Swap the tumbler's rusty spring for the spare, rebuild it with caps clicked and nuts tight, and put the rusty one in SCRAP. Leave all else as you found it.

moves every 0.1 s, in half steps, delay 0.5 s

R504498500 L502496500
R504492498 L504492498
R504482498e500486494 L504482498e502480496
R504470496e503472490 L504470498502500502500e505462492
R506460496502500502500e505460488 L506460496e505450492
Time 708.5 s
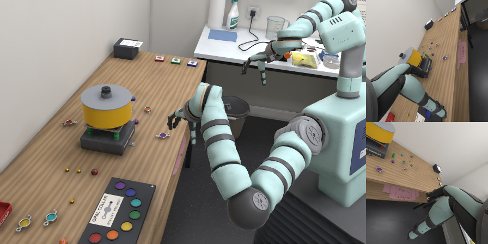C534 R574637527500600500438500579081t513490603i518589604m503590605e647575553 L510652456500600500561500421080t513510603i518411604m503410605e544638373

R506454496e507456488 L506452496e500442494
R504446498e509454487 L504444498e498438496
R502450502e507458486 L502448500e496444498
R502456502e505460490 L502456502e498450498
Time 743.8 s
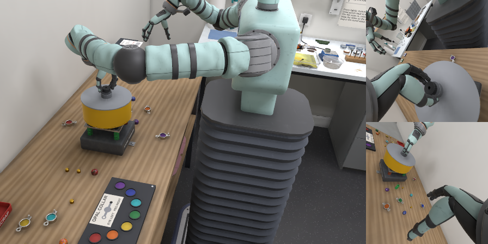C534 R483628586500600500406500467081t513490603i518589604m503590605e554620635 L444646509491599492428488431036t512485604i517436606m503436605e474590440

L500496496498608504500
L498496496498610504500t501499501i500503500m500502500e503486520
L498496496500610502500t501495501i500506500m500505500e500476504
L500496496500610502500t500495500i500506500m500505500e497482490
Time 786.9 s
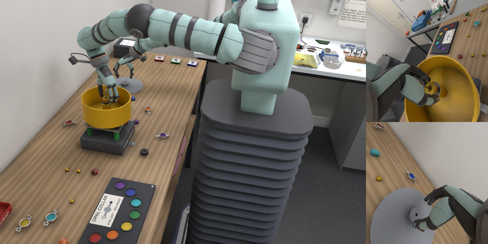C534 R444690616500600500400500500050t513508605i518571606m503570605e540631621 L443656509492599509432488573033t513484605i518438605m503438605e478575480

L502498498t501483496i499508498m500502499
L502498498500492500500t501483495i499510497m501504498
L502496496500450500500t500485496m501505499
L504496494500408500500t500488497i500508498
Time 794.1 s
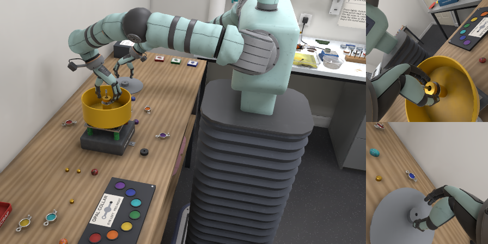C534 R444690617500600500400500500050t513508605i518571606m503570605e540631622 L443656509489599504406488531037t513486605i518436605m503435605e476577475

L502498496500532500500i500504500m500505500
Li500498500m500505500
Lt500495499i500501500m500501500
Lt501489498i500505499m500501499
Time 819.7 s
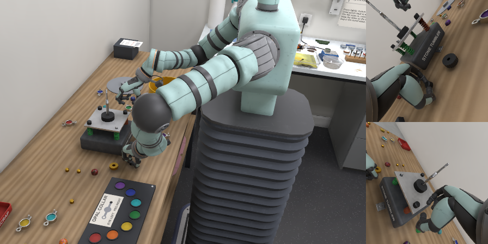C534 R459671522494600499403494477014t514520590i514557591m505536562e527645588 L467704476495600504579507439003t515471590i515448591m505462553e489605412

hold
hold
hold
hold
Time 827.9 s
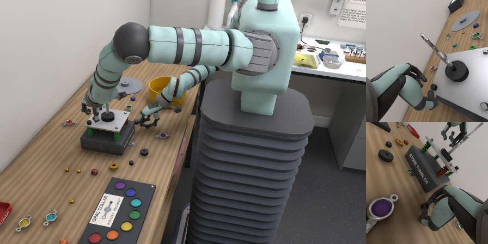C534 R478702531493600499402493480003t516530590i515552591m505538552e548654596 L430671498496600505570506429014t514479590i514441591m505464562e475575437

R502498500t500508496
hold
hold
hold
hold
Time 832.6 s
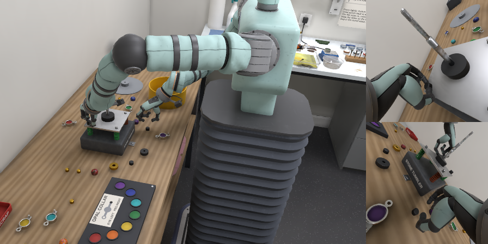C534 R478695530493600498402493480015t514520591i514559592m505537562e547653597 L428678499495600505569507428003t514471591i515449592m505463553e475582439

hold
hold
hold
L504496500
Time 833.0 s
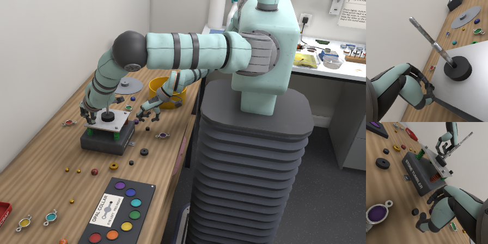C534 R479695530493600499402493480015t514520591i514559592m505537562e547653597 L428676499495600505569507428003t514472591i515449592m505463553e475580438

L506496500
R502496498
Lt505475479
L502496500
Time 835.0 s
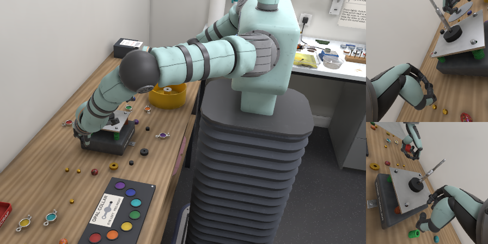C534 R451671526495600498406494465015t514520591i514559592m505537562e522639593 L428680471496600505567507426005t516473590i515450591m505462552e482584417

R494500502500500502500 L502538496498500500500
L502526502
L502518502
L502510502
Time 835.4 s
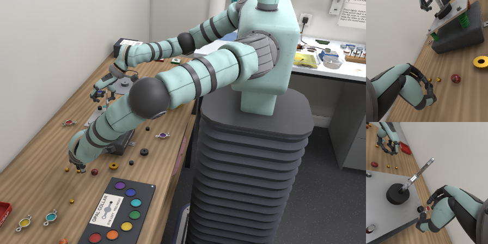C534 R436671524494600497408494460015t514520591i514559592m505537562e513632586 L428692452496600506564507424005t516473590i515450591m505462552e488596409

hold
hold
hold
hold
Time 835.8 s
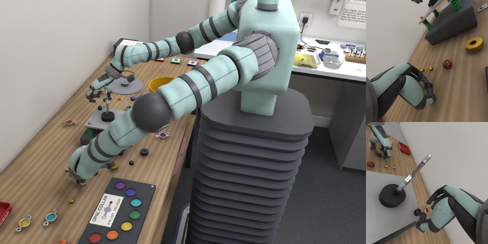C534 R433671524494600497409493460015t514520591i514559592m505537562e512631585 L428702450496600505564507423005t516473590i515450591m505462552e489605411

hold
R502496504 L500496502
hold
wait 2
R502512502 Lt501495498i501504499
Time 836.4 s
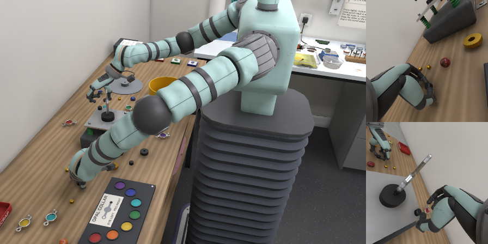C534 R433671524494600497409493460015t514520591i514559592m505537562e512631585 L428704450496600505564507423005t516473590i515450591m505462552e489607412

R502526504 Lt501500500i500501500
R504526502 Lt500501500i500499500
R504520502 Lt500502500i500498500
R504514500 Lt500502500i500498500
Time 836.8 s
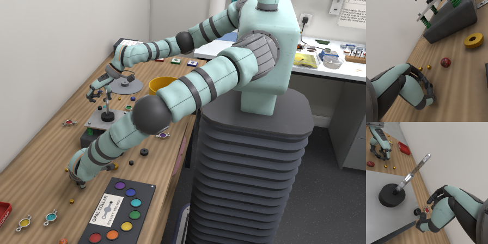C534 R433671524494600497409493460015t514520591i514559592m505537562e512631585 L428704450496600505564507423005t516473590i515450591m505462552e489607412

R502508500 Lt499503500i499497500
R502504502 Lt499505500i499494499m500501504
Li499495500m500501505
Lt499502500m500500505
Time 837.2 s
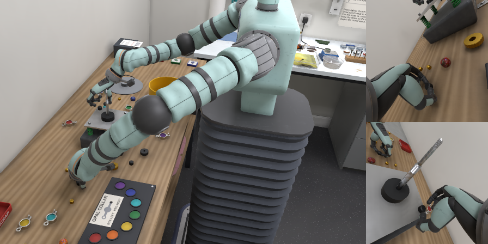C534 R433676524494600497409493460015t514520591i514559592m505537562e513632584 L428704450496600505564507423007t516475591i515448592m505462552e489607412

Rt500503500i500497500 Lm500500505
Rt501505500i501495500 Lm500500504
Ri501495500 Lm500501504
Rt500503500i500495500
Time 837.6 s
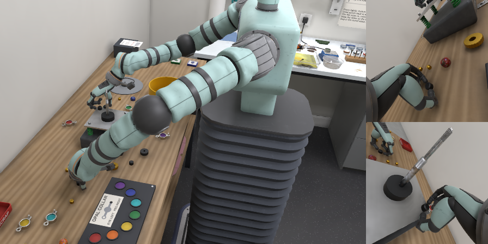C534 R433679524494600497409493460015t514520591i514559592m505537562e514633583 L428704450496600505564507423013t515479590i514444591m505462554e489607412

Rt500502500i500495500
Ri500501500
Rt500502500i500501500
Rt500503500
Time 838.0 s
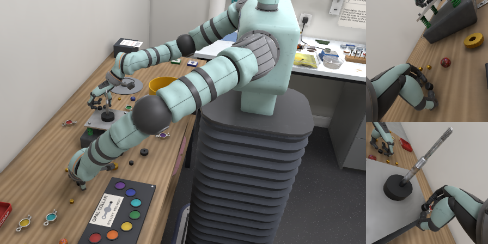C534 R433679524494600497409493460010t515523591i515555592m505537562e514633583 L428704450496600505564507423015t515480590i514442592m505463560e489607412

Rt500503500
Rt500503500
Rt500503497i501494497
Rt501514492i503484491m500500498
R502496500t503522484i505477483m500500497
Rt504524483i505477482
Rt504525482i504476482m500500497 L502494502
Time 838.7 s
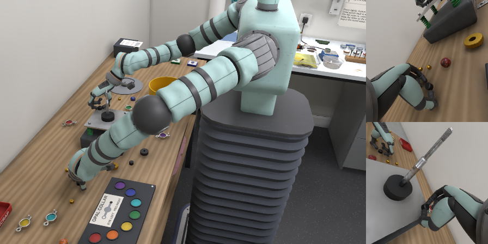C534 R433679524494600497409493460005t515528591i515554592m505537562e514633583 L428704450496600505564507423015t514480590i514442592m505463562e489607412

L502478502
Rm500500497 L504464500
L504464502
L502470502
Rm500500498 L502476502
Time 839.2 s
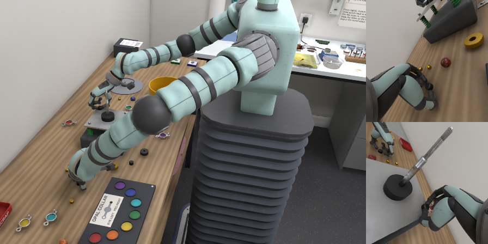C534 R433679524494600497409493460003t514529590i516552591m505537559e514633583 L428704450496600505564507423015t514480590i514442592m505463562e489607412

L502482500
hold
Rm500501498 L502494502
hold
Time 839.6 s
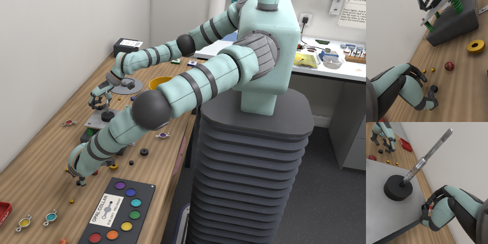C534 R433679524494600497409493460002t514529591i515552592m505537556e514633583 L428698450496600505564507423015t514480590i514442592m505463562e489602410

hold
hold
R502496502
R502492502
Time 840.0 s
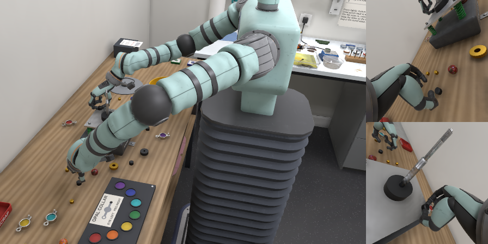C534 R433679524494600497409493460002t514529591i515552592m505537554e514633583 L428695450496600505564507423015t514480590i514442592m505463562e488599410

R502490502
R502486502
R502482502
R502480500t506525480
R504486500
Rt503521484i504481485m500500499
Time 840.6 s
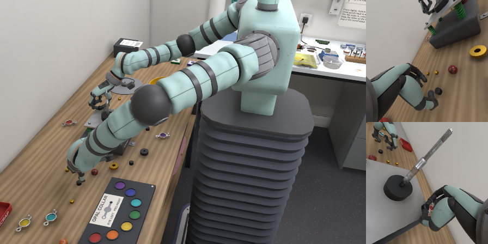C534 R433678524494600497409493460003t514529591i515552592m505538553e514633583 L428695450496600505564507423015t514480590i514442592m505463562e488599410

Rt502517489i503484490
Rt499498503i499502504m500499509
Rt499501503i500499503m500499510
Rt500503499i500498500
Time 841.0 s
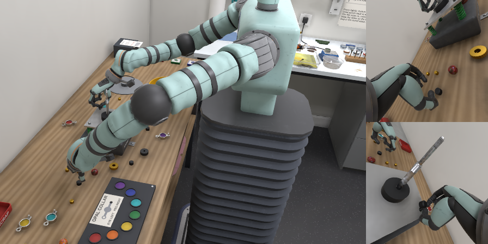C534 R433676524493600497409493460000t516536588i516544588m505538553e513632584 L428695450496600505564507423015t514480590i514442592m505463562e488598409

Rt501513492i502489492m500500501
R504486502t501508494i501493494
R504472502t500496499i500504499m499500500
R517468509t499484501i498515501m500500502
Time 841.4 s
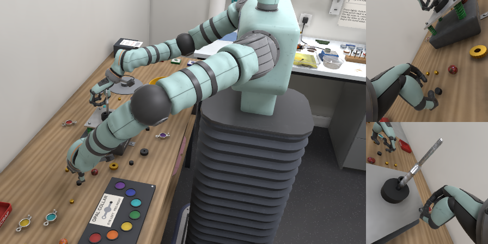C534 R433676524494600497409493460000t515535590i516544591m506536557e513632584 L428695450496600505564507423015t514480590i514442592m505463562e488599410

R537474519500500498500t499482502i498517502
R558482530502500496500t499485502
R577488538502502496500t500493500
R587494543502502496500
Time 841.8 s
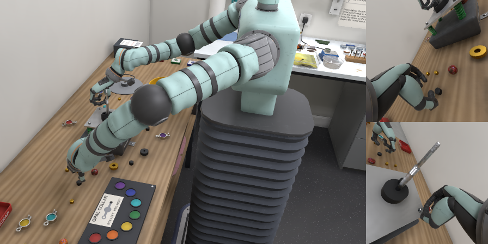C534 R433674524494600497409493460000t515536590i516544590m506536561e513632584 L428695450496600505564507423015t514480590i514442592m505463562e488599410

R591500545502502494500
R583504542502500494500
R572504535500500494500
R554502526
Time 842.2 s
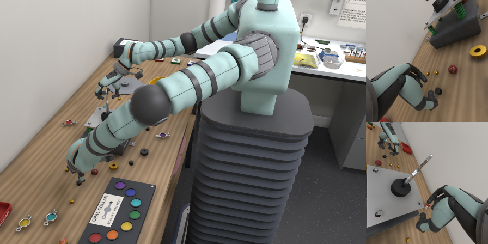C534 R442669529495600498409494460017t514518591i514561592m505536563e517634591 L428695450496600505564507423015t514480590i514442592m505463562e488599410

R539502519502500496500
R527502514
R517500509
R510498507
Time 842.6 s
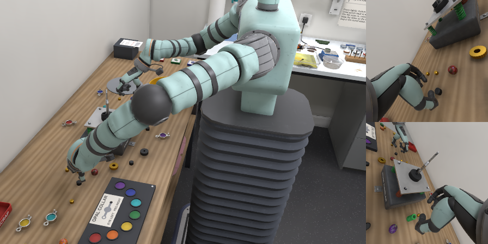C534 R461670538497600499408497461019t514517591i514561592m506536563e528639603 L428695450496600505564507423015t514480590i514442592m505463562e488599410

hold
hold
hold
hold
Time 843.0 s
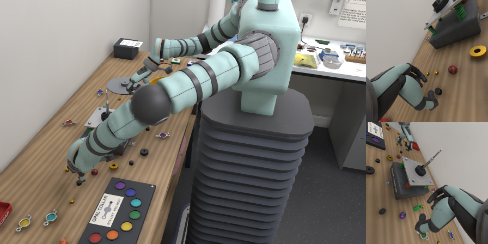C534 R468671542499600500408500461019t514517591i514561592m506536563e535640609 L428695450496600505564507423015t514480590i514442592m505463562e488599410

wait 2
Li500499500
Lt500503505i499495506
Lt500512512i498485513
Lt501523513i499476512
Lt499526507i500479505
Lt498518501i501486499
Lt498509499
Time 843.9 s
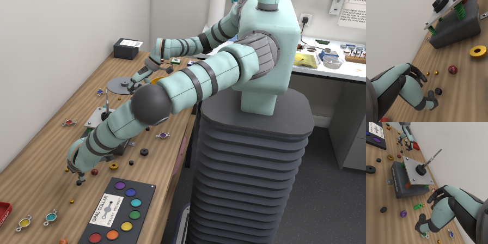C534 R469671542500600500408500461019t514517591i514561592m506536563e536640610 L428695450496600505564507423015t514480591i514441592m505463562e488599410

hold
hold
L505484518507498492500t500492501i500504501
L505472536513498483500t500488501i500509501
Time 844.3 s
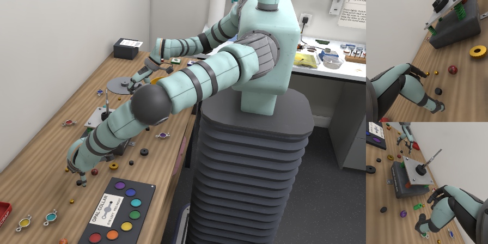C534 R469671542500600500408500461019t514517591i514561592m506536563e536640610 L428695450496600505564507423053t514505604i512416605m505463562e488599410

L506464551516496477500t500486501i500511501
L508458559518494473500t500488500i500513500
L508456561522496474500t500489500i500513500
L508458559522496474500t500488500i500513500
L510458559522494474500t500488500i500513500
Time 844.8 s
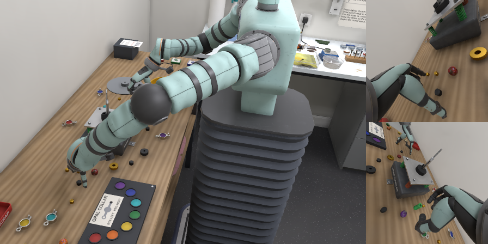C534 R469671542500600500408500461019t514517591i514561592m506536563e536640610 L428694452498600507565507424058t513508604i513412604m505463562e488598410

L510460559522494474500t500496500i500505500
L510460561524494474500t501481495i502519495m500500498
L510462561524494476500t500499500i500503500m500500501
L510462561524494476500t500496499i500504499m500500501
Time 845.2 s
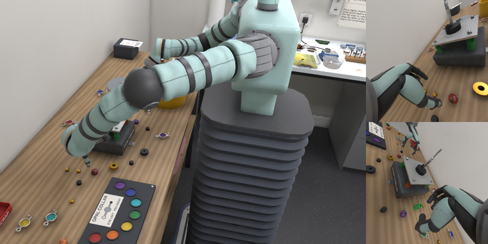C534 R469671543500600500408500461019t514517591i514561592m506536563e535640610 L430686464516596522568505427034t513492605i513428605m505463562e483592416

L510464561524494476500t501483494i502516494m500500499
L510468559524494478500t500503501i500496501m499500500
L510472555522494480500i499491503m500500501
L509478545517496483500m500500501
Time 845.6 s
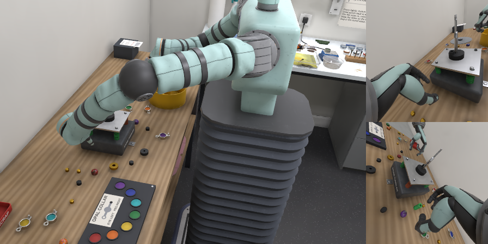C534 R469671542500600500408500461019t514517591i514561592m506536563e536640610 L432677478534586538572503431014t513480604i513442604m505463562e480590422

L508486533513496487500
L506496523509498493500
L505502514506498496500
hold
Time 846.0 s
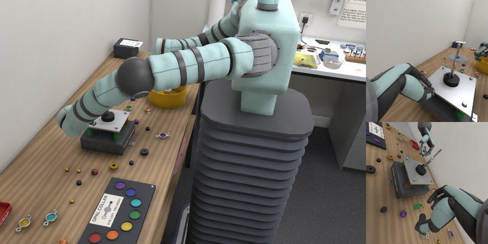C534 R469671543500600500408500461019t514517591i514561592m506536563e536640610 L434669492546570554576501434000t513468601i514454602m505464561e478592426

hold
L502496500500500500500
hold
hold
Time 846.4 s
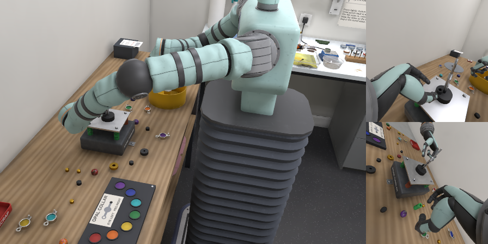C534 R469671543500600500408500461019t514517591i514561592m506536563e536640610 L435666500551559562577500436015t513480605i513441606m505464562e478594429

hold
hold
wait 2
L504498498
hold
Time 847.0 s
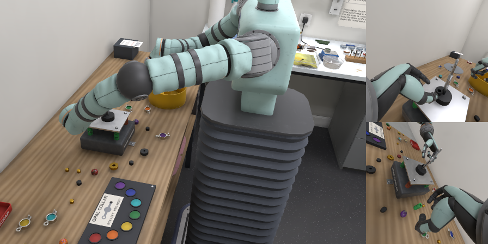C534 R469671543500600500408500461019t514517591i514561592m506536563e536640610 L435667501552558563578500437015t513480605i513441606m505464562e478595430

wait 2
L511506511
L521516520
L521516520
L517512517
L513508513
L509504509
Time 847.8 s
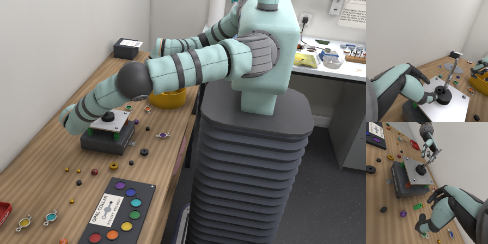C534 R469671543500600500408500461019t514517591i514561592m506536563e536640610 L436667500552558564578500437015t513480605i513441606m505464562e478595430

L508500505
L504498500
hold
Lt500496500i500504500
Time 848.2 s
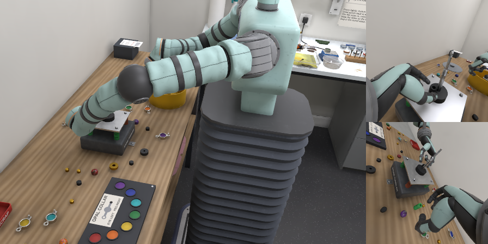C534 R469671543500600500408500461019t514517591i514561592m506536563e536640610 L439671504552558563578500437015t513480605i513441606m505464562e478598430

Lt500494500i500506500
Lt500494500i500506500
Lt500495500i500506500
Lt500495500i501506500
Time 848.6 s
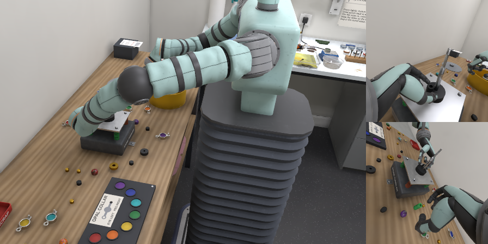C534 R469671543500600500408500461019t514517591i514561592m506536563e536640610 L440672505552558564578500437015t513480605i513441606m505464562e478599431

Lt500495500i501507500
Lt500497499i501505499
Lt500493497i501508496m500500498
Lt500490496i501510495m500500497
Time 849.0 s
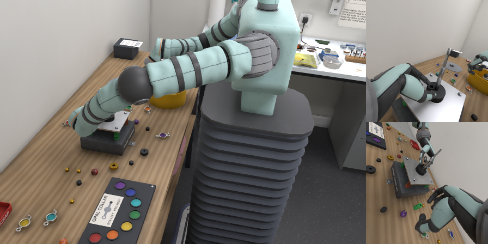C534 R469671543500600500408500461019t514517591i514561592m506536563e536640610 L440672505552558563578500437007t513475605i513447606m505464562e478599431

Lt501489496i501509496
Lt501488497i501510497m500500497
Lt501489497
Lm500500497
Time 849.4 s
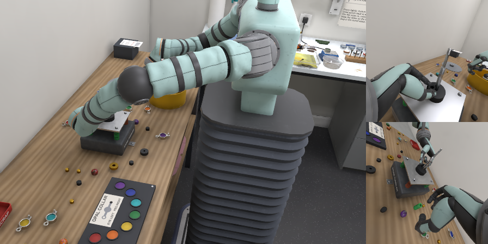C534 R469671543500600500408500461019t514517591i514561592m506536563e536640610 L440672505552558563578500437004t513474605i513450606m505464562e478599431

hold
L502488496
L499480488m500500498
L490474467
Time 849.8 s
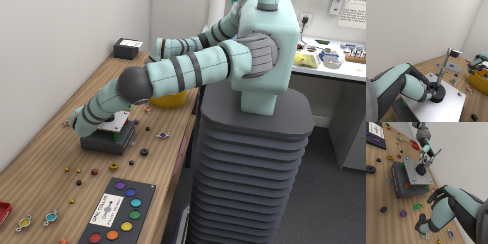C534 R469671543500600500408500461019t514517591i514561592m506536563e536640610 L440672505552558563578500437003t513473604i513450605m505463559e478599431

L482472445
L474476424496496504500m500500498
L468484413487490509500
L468488411466478522500
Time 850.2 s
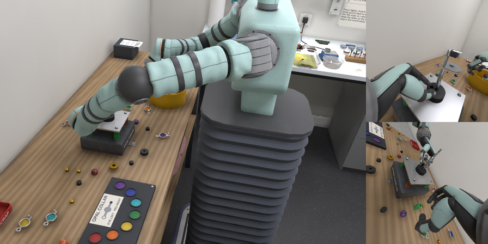C534 R469671543500600500408500461019t514517591i514561592m506536563e536640610 L440670505551558564578500437003t513472604i513450606m505463556e478598430

L468492413447464532500t502490497m500499499
R504496500 L470498418437458533500
L470506422432456529500
L467516425428456523500
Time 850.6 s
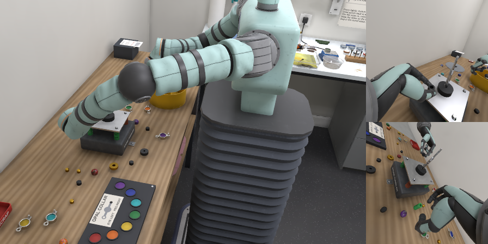C534 R469671543500600500408500461019t514517591i514561592m506536563e536640610 L435666491549560563579500439003t513472604i513450606m506463554e479593425

L465526429428456519500e468456580
L461538433425456513500e461492597
L464554439421456506500e460534605
L471570456422456500500e464588606
